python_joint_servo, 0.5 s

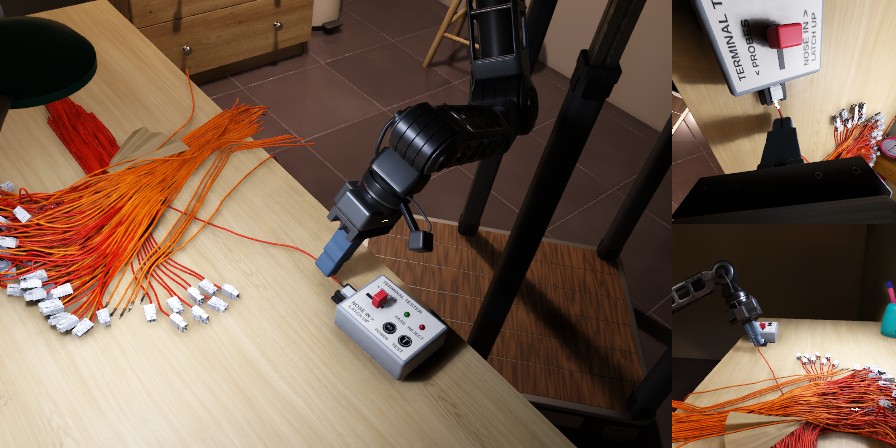R joints -128 33 57 100 -45 -91 95, 422 564 30, 41 23 -88, 51 74 43, 1. Torso joints 303. Camera 388 1179 697, 4 -72 -69, -98 -15 10
arm.servo_j([-2.232, 0.568, 0.993, 1.739, -0.780, -1.590, 1.666])
arm.gripper.move(0.001)
torso.move(0.303)

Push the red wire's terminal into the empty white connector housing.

arm.servo_j([-2.233, 0.561, 1.013, 1.757, -0.729, -1.583, 1.665])
arm.gripper.move(0.000)
